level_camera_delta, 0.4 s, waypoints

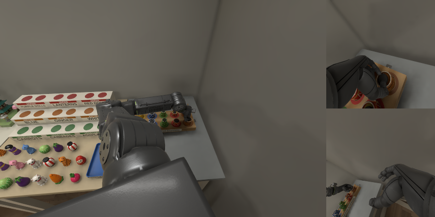R 242 479 5, -42 14 90, 89 25 38, 55, tips 12 6 104, 20 73 106, 6 73 105, -9 34 55, -18 32 50. L 149 564 498, 16 97 -19, -47 -10 -88, 10, tips 14 -23 91, 15 -53 92, 6 -38 53, -8 -35 47, -18 -35 42. Base. Head 69 44. Camera 626, 0 69 72, 100 0 0

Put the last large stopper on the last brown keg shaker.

R500500500t500500500i500500500m500499500r500500499l500500500 L500499499509500503507t500506500i499492500m500501503r500501501l500501502
